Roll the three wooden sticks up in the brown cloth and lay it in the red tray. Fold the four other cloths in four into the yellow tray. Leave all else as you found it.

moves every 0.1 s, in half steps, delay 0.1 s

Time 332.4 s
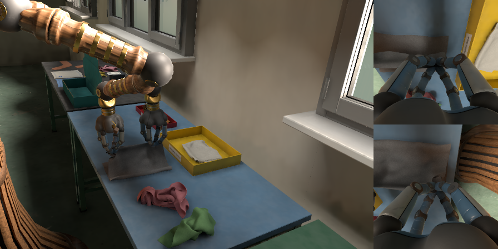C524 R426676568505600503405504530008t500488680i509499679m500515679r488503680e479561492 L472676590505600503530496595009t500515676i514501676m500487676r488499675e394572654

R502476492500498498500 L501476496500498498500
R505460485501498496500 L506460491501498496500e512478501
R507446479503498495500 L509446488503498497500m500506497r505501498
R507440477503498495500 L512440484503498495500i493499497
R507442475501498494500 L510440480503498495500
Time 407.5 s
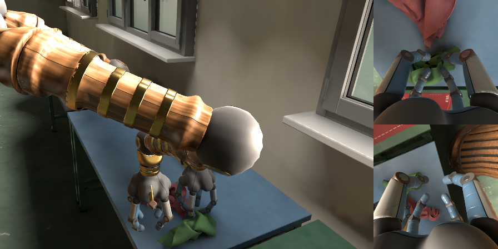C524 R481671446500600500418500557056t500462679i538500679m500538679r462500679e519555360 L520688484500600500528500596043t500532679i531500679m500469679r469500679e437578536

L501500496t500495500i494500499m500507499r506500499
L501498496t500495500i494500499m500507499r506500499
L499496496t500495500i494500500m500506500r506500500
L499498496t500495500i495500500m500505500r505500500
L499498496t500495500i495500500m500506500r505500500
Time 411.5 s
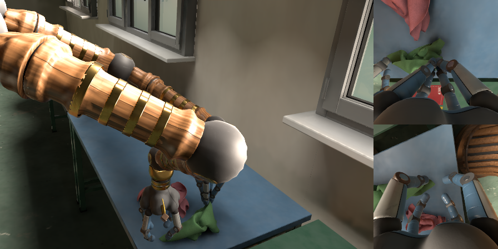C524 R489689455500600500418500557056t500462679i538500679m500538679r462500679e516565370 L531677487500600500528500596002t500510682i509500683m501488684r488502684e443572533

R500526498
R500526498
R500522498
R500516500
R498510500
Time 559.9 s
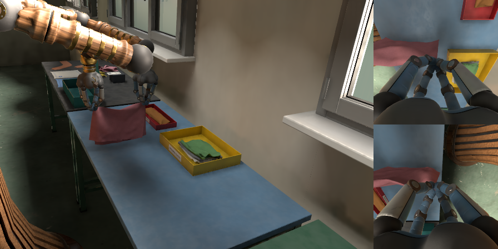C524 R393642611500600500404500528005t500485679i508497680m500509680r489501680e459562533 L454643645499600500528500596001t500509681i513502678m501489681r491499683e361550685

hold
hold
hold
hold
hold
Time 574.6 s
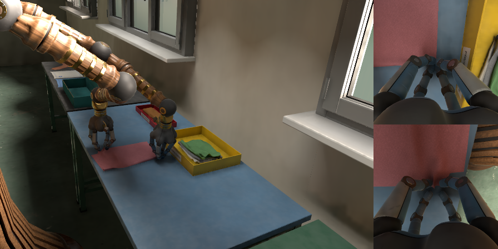C524 R402698615500600500405500531029t500476679i524500679m500525679r475500679e445588530 L480697599490598519529485595001t500510680i514502678m501488681r490499683e402577620

R500504492t500504500i496500500m500494499r506500499
R500504492t500504500i496500500m500494499r506500499
R500504492t500504501i496499501m500495500r506500500
Rt500503501i497499501m500496500
Rt500504500i496499500m500495500r505500500
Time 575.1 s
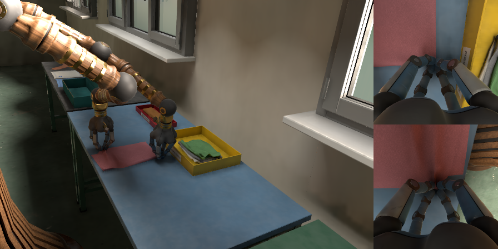C524 R402698614500600500405500531013t500485678i517501678m500517679r484500679e445588528 L480697599490598519529485595001t500510680i514502678m501488681r490499683e402577620

Rt500505500i495499500m500495500r506500500
Rt500501500i495498500m500495500r506500500
R496504499i500498500m500494500r506500500
Ri500498499m500493499r509500500
R498504498m500492500r509500499
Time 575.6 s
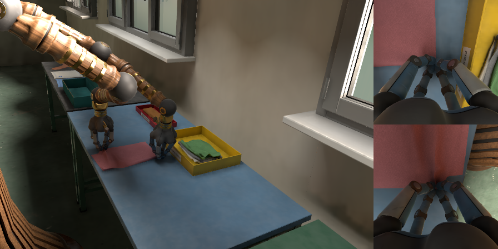C524 R402698614500600500405500531007t500486680i514501680m500512680r489500681e446588528 L480697598490598519529485595001t500510680i514502678m501488681r490499683e402577620

Rt500501499m499491500
Rt500504498i497500498m498490498
Rt500507497i492500497m498491493r510502495
Rt500511494i488501494m499487489r516503491
Rt500511494i488501494m498485489r517502491
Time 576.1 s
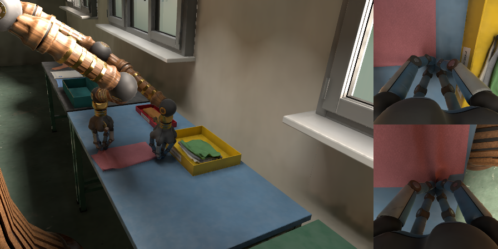C524 R402697614500600501405500531004t500485680i514499679m502508683r492498683e446588528 L480697599490598519529485595001t500510680i514502678m501488681r490499683e402577620

Rt500510495i489501494r517502491
hold
R498498500500500500500
R498494498
R499490496
R501480496498498498500
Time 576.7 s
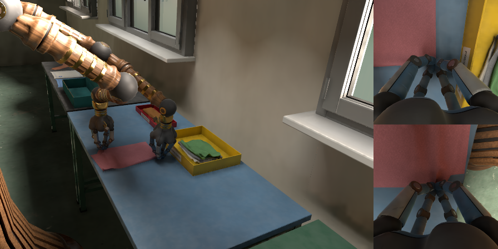C524 R403697614500600501405500531003t500487679i511498678m502510681r493499682e446588528 L480697599490598519529485595001t500510680i514502678m501488681r490499683e402577620

R503472497
R503470495500498498500
R508472493501498496500
R510472492503498495500
R510472490503496495500 Lt500492496i494498497m499511494
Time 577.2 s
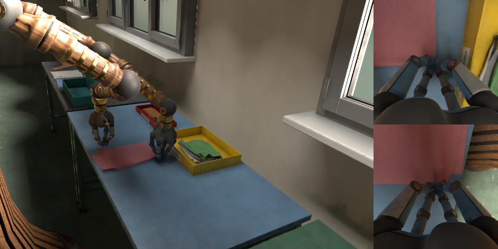C524 R404690613503600501404502529003t500487679i511499678m502510681r493499682e449585526 L480697599490598519529485595001t500509680i514502678m501488681r490499683e402577620

R509474488501496494500r514501489 Lr513501494
R511476486502496492500t500508495m498484491r513501489
R514476484504496493500t500503498i498501499m499491495r506500494 Lt500493496i495498497m499510494r512501494
R514478483504496493500t500503498m499492495e519480488
R514480483503496495500t500503498r507499495 Li495498498
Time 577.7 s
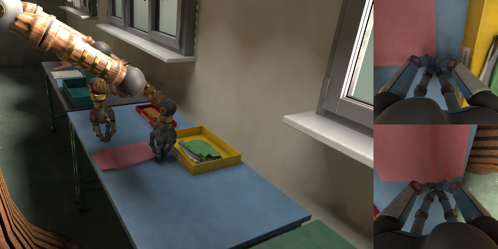C524 R408683610509600505404507526003t500488679i511499678m502510681r491500681e454581523 L480697599490598519529485595001t500509680i514502678m501488681r490499683e402577620

R514480484501496494500
R512482480501496494500m500492495
R514484481501496494500t500503498r507499496
R514486483501496494500t500499500i502500501m500498498r501499499
R512490484501496494500t500503500i498500501m500497499r502498499
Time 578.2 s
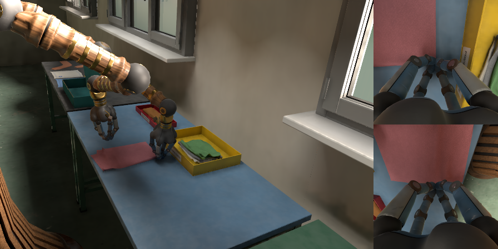C524 R413678605514599508403512522004t500487679i512499678m502511680r491500680e459576518 L480697599490598519529485595001t500509680i514502679m501488681r490498683e402577620

R509492488
R504494493t500505499i495501499m500496498
Rt500506499i494501499m500496498r503499498
Rt500503497i495501497m500494496r505499496
R500500500500500498500t500504496i494500496m500491495r507499495
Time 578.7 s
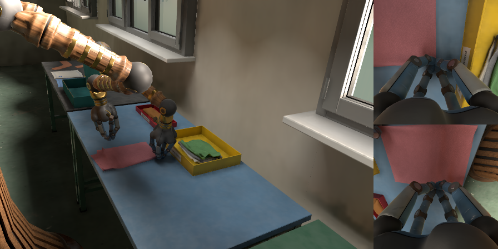C524 R415676602516598509403514521004t500487680i512499680m501511681r489500681e461575516 L480697599490598519529485595001t500509680i514502679m501488681r490498683e402577620

Ri494500496r508498496
R498498500t500505498
R496498501t500504498i495501497m500494496r506499497
R491502506501500504500t500495499i504501499m500504499r496499499
R487506514503502507500t500487499i519501501m500522502r477499502
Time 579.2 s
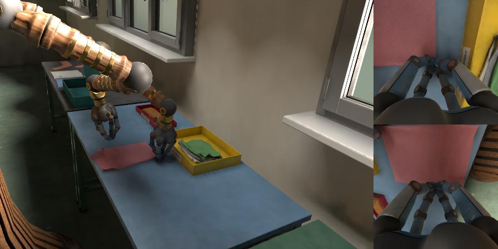C524 R415676602517598509403514521004t500487679i512498679m501511680r490499680e460575516 L480697599490598519529485595001t500509680i514502679m501488681r490498683e402577620

R484508519502502509500t500478500i522501501m500526501r473499501
R479510520502502511500t500481500i520500500m500522499r478500499
R479512520504504511500t500489500m500511498r489501498
R479512520506504511500t500497500i505500500r496501499
R482514519504504511500i502501500m499501500r499501500
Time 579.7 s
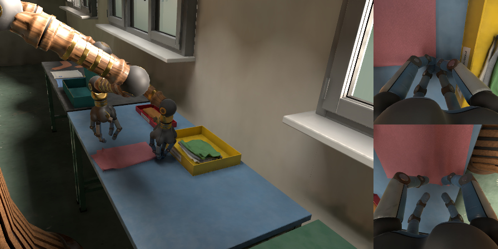C524 R410680608507599511403505524053t500463679i535499679m501536679r464499679e458578516 L480697599490598519529485595001t500509680i514502679m501488681r490498683e402577620

R482516517504504511500
R482516517504502511500
R482516517504502511500t500501500m499499500r501501500e492512500
R482520517504504509500e489514502
R483520515505504507500e487516503
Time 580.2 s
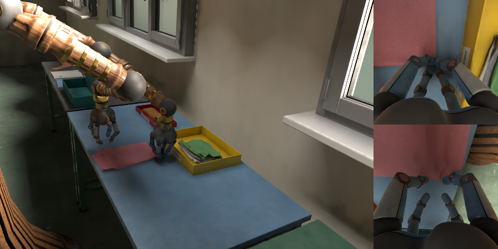C524 R405684613497599514404494527053t500464679i536500679m500536679r464500679e455583517 L480697599490598519529485595001t500509680i514502679m501488681r490498683e402577620

R483522515503502507500
R483524511503502507500
R488526508503502505500
R493524503503502505500
R494524501502500502500
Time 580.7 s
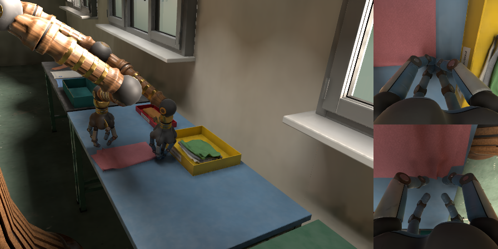C524 R401691617492598516405487529052t500464679i536500679m500536679r464500679e451588517 L480697599490598519529485595001t500509680i514502679m501488681r490498683e402577620

R496522499
R498516500
R498510500
hold
hold
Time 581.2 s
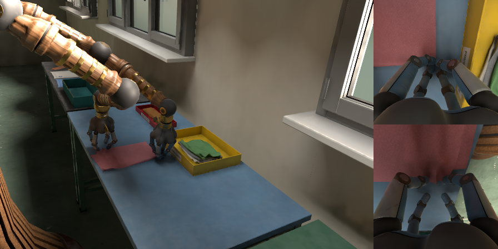C524 R401696617491598516405486528052t500464679i536500679m500536679r464500679e449590517 L480697599490598519529485595001t500509680i514502679m501488681r490498683e402577620

hold
R498502500
R498504500
R498504500
R498502500
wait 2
R498502500
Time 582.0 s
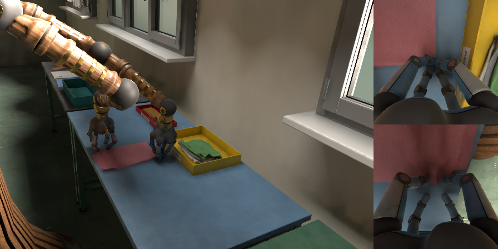C524 R401697617491598516405487528051t500465678i536500679m500536679r464500679e449591517 L480697599490598519529485595001t500509680i514502679m501488681r490498683e402577620

hold
Rt500499501
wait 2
Rt500503500i497500500m500496500r503500500
R499504496t500504500i496500500m500495500r504500500
R499504494t500504500i496500500m500495500r505500500
R499502494t500503500i496500500m500495500r505500500
R501504494t500503501i496500501m500495500r505500500
R501504494t500503501i496500501m500495500r505500500
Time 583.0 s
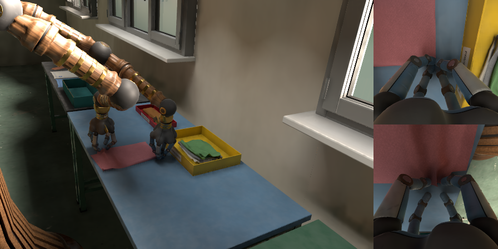C524 R401697616491598516405487528040t500471678i531500678m500531679r469500679e449591517 L480697599490598519529485595001t500509680i514502679m501488681r490498683e402577620

R500504492t500503501i496499501m500495500r505500500
R500504492t500503501i496499500m500495500r505500500
R499504494t500503501i496499500m500495500r505500500
R501504494t500503501i496499501m500495500r505500500
R502504492t500503501i496500501m500494500r505500500
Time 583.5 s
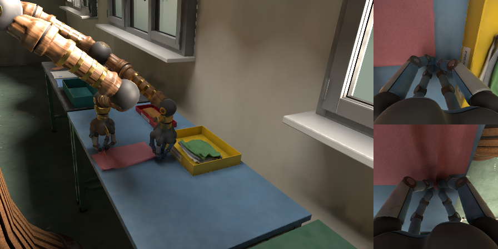C524 R402698614491598517405487528025t500479678i523500678m500523679r476500679e449591515 L480697599490598519529485595001t500509680i514502679m501488681r490498683e402577620

R500504492t500503501i496500501m500494500r505500500
R499504494t500503501i496499501m500494500r506500500
Rt500504501i496499501m500494500r506500500
Rt500504500i495499500m500494499r506500499
R496506499t500505500i494499499m500493499r506500499 Lr513502494
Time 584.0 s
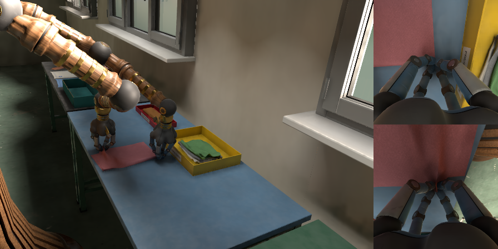C524 R403698613491598517405487528010t500486679i516501679m500515680r484500679e450591514 L480697599490598519529485595001t500509680i514502679m501488681r490498683e402577620

Rt500505500i494498500m500494500r506500500 Li494498497m499511494
R496504499t500500499i499498500m500494500
Rt500500499i499498499m500491501r507500499
Rm500490499r510500500 Li495498497r512502494
R496504499r510500499 Li494498497
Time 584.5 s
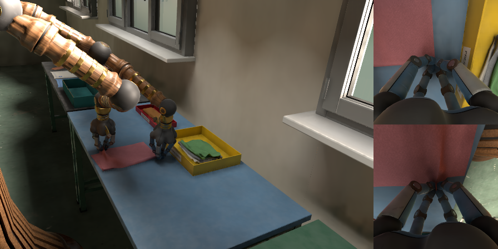C524 R403698613491598516405487528004t500486679i514502680m500510682r488500681e450591514 L480697598490598519529485595001t500509680i514502679m501488681r491498683e402577620

Rt500503499i495498498m499492496r509500497 Lt500492496i493498496m499512494r514502493
Rt500507497i489498495m499486493r512501491
Rt500510495i484499492m498481490r515502489 Lt500493497i495498498m499510495r512502495
Rt500512493i482499490m498480489r518502487
hold
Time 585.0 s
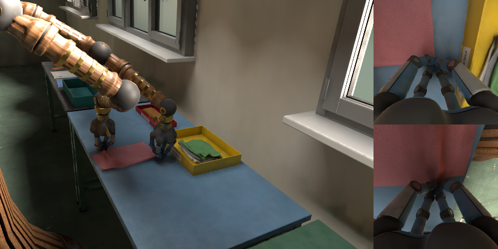C524 R403697613491598517405487528001t500486680i514501680m502507682r491498682e450591514 L480697598490598519529485595001t500509680i514502679m501488681r490498683e402577620

Rt500512494 Li494498497m499511495
Lr513502494
hold
R498498500
R498496500r519503489 Lt500492496
R498492500
R500482498498502498500
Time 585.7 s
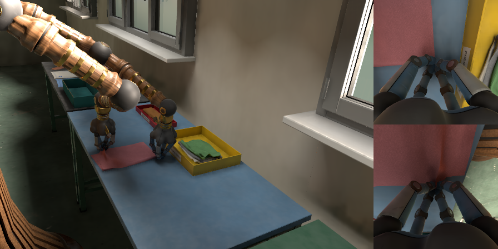C524 R403697613491598517405487528000t500486680i514500680m502506682r491497681e450591513 L480697599490598519529485595001t500509681i515502679m502488681r491498683e402577620

R502476498
R502476498499500496500
R504476499 Lm498511494
R505476497499498494500 Li493498497
R507478495500498492500 Lr514502494
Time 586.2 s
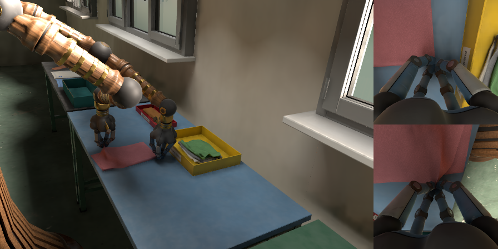C524 R404691613494599516405489529000t500486680i514500680m502506682r491497682e452588514 L480697599490598519529485595001t500509681i515502679m502488681r491498684e402577620

R509480494500498492500 Lm498512494
R510480492499498494500
R512480490498498491500 Lt500491495i493498496
R512480490498498491500 Lr514502493
R512482490500498492500 Lr515502493
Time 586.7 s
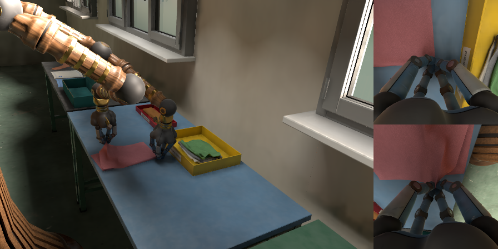C524 R408686611501599515404497527000t500486680i514500680m502506682r491497682e455584514 L480697599490598519529485595001t500509681i514502679m501488682r491498683e402577620

R513484488500498492500 Li492498496m498513493
R512484490497496493500
R512486490497496493500 Lt500491495
R513486488497498493500 Lm498514493r515502493
R515486489497498493500 Lt500490495r516502493
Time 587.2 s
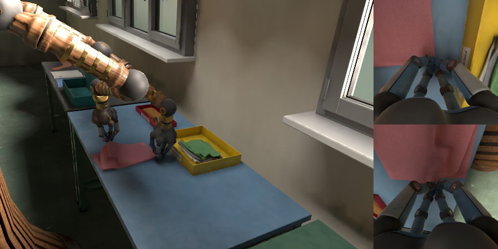C524 R412681608507599514403504525000t500486680i514500680m502506682r491497682e458581513 L480697598490598519529485595001t500509681i514502679m502488681r491498683e402577620

R515486489497498493500 Li491498495m498514492
R513488486497496493500e511480504
R511490488497496493500 Lt500492496i494497497m498511494r514502494
R510492490497498495500 Lr513502494
R508496491
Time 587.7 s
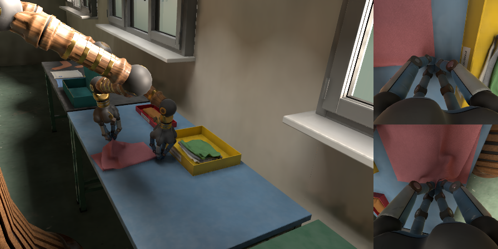C524 R417678605513598513403510522000t500486680i514500680m502506682r491497682e461576513 L480697598490598519529485595001t500509681i513503679m501488681r490498684e402577620

R505496495498500498500
hold
hold
hold
R495502503
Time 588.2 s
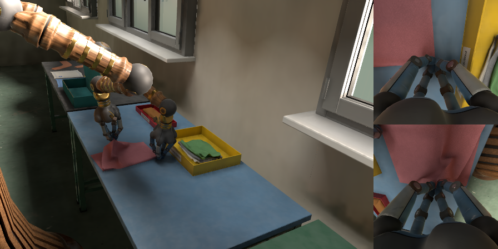C524 R418677603515598512403512521000t500486680i514500680m502506682r491497682e461575513 L480697599490598519529485595001t500509681i514502679m501488681r490498684e402577620

R491504504
R486508507500500502500
R483510511499500504500
R483512511499500504500
R483512511499502504500
